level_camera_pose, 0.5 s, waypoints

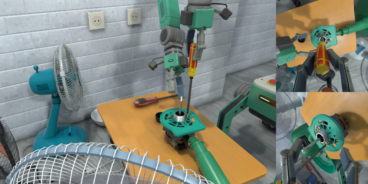R 132 378 710, 3 71 -70, 50 60 63, 81. L 164 226 667, -1 100 -2, 33 -2 -95, 24. Base. Camera 788, 0 46 89, 100 0 0
R533595427503571430550560563081 L541556417499600498533498405024 B500500500

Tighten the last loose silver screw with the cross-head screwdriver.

R533595428503571430550560563080 L541556416502600498600498496000 B500501500
